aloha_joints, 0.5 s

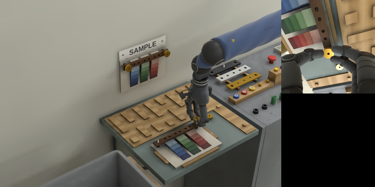R joints 142 30 -124 119 -64 36 -160, 631 -130 49, 0 0 -100, 90 -43 0, 16, tips 0 -22 158, 15 17 160, -15 16 160. Torso joints 430. Base. Camera -318 1038 1225, 61 -55 -57, -67 -74 0
[2.483, 0.522, -2.167, 2.086, -1.121, 0.624, -2.796, 0.11, 0.000, -0.022, 0.158, 0.015, 0.017, 0.160, -0.015, 0.016, 0.160, 0.430, 0.000, 0.000, 0.000]

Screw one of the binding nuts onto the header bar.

[2.478, 0.520, -2.179, 2.091, -1.105, 0.611, -2.789, 0.01, 0.000, -0.015, 0.155, 0.015, 0.010, 0.157, -0.015, 0.010, 0.157, 0.430, 0.000, 0.000, 0.000]
